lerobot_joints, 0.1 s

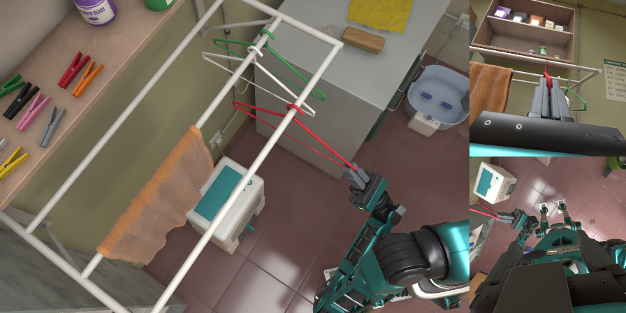R joints 160 -3 -107 54 -20 115 -117, 281 39 1434, 0 0 -100, 0 -100 0, 94. L joints -19 26 -36 137 55 79 78, 283 251 1159, 50 50 71, 71 -70 0, 7. Torso joints 250. Camera 24 530 2088, 35 -1 -94, -19 -98 -7
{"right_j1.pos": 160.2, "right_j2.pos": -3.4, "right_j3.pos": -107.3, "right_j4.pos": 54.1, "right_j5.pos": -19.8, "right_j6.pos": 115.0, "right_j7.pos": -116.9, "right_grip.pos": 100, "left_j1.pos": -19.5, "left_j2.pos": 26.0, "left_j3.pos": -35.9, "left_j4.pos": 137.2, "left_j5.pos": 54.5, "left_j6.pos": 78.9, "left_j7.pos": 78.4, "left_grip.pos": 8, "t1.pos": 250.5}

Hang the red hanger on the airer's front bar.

{"right_j1.pos": 160.2, "right_j2.pos": -3.4, "right_j3.pos": -107.3, "right_j4.pos": 54.2, "right_j5.pos": -19.8, "right_j6.pos": 115.0, "right_j7.pos": -116.8, "right_grip.pos": 100, "left_j1.pos": -19.5, "left_j2.pos": 25.9, "left_j3.pos": -36.1, "left_j4.pos": 137.1, "left_j5.pos": 54.2, "left_j6.pos": 79.0, "left_j7.pos": 78.5, "left_grip.pos": 38, "t1.pos": 250.4}
